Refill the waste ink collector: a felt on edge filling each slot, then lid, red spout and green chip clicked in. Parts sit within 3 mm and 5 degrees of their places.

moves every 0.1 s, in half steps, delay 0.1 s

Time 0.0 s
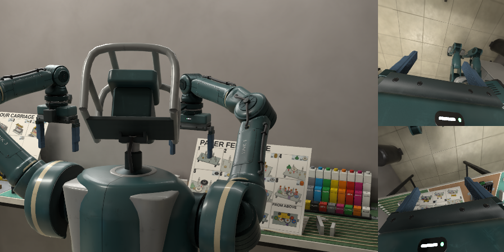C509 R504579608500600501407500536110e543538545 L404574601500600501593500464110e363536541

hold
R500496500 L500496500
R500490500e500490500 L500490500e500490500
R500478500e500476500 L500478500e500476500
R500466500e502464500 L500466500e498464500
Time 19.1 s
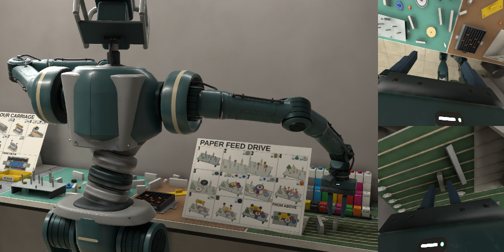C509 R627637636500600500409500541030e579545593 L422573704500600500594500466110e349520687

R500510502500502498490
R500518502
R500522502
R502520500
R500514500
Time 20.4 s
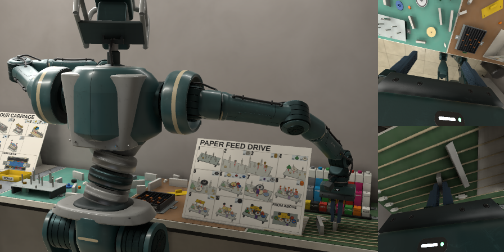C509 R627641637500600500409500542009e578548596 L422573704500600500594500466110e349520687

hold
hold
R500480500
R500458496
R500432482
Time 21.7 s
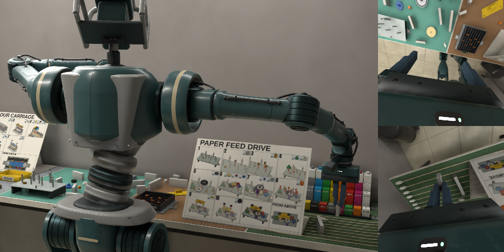C509 R618619612501600501409501541008e574539557 L422573704500600500594500466110e349520687

R393476537
R392478541
R392478541500498502500
R394478542
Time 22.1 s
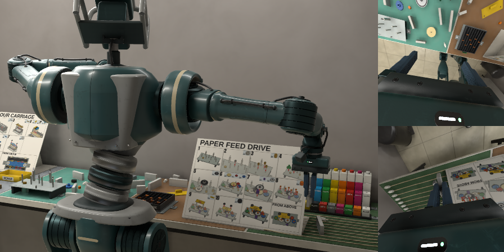C509 R596613619501600500408501540008e571540551 L422573704500600500594500466110e349520687

R396478542
R394478544500498504500
R394478544
R394478542500498502500
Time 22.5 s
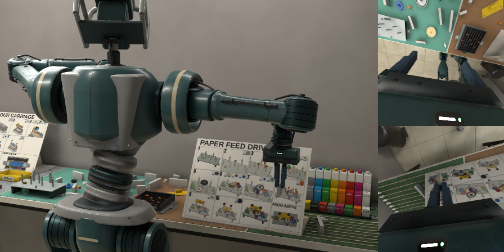C509 R574608628501600500408501539008e572539554 L422573704500600500594500466110e349520687

R396476540
R394476540
R396476542498498502500
R394478542e519478605 Le500502500
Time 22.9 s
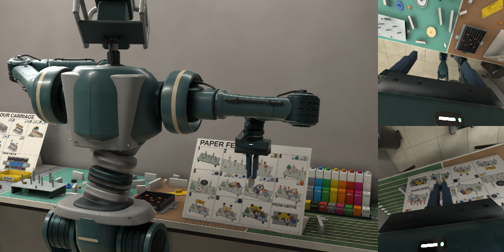C509 R552603637501600501408500538008e577537567 L422573704500600500594500466110e349520687

R396478544500498500500
R398478542
R396482542
R396492544
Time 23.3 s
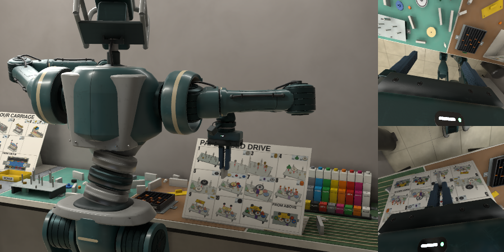C509 R530599646501600500407501537008e579533591 L422573704500600500594500466110e349521687

R397502548500498500500e463486639
R399516550e449490635
R401528552e443502624
R407540553e432518613
